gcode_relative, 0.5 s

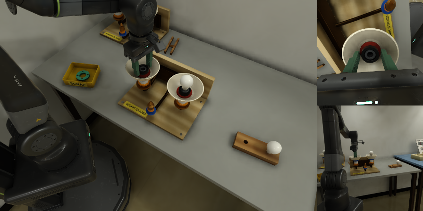R 440 113 162, 0 0 -100, -89 -46 0, 50. Camera 320 -379 661, 20 53 -83, 95 -32 2

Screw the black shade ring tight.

G91 G1 X-0.8 Y0.2 Z-0.4 A0.0 B0.0 C60.0 S49.7
